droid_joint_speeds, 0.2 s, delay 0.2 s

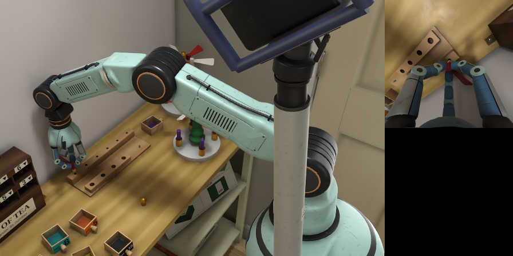R joints -11 56 56 -1 64 -4, 614 131 858, -7 0 -100, 96 27 -7, 11, tips 0 -13 147, 12 6 146, -12 7 147. Torso joints 271. Base. Camera -197 725 1815, 41 -63 -65, -83 -55 1

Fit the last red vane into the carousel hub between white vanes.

[0.10, -0.32, 0.29, 0.04, 0.07, 0.25, 0.89, 0.000, 0.077, -0.056, -0.091, -0.051, -0.086, 0.086, -0.051, -0.091, 0.000, 0.000, 0.000, 0.00]
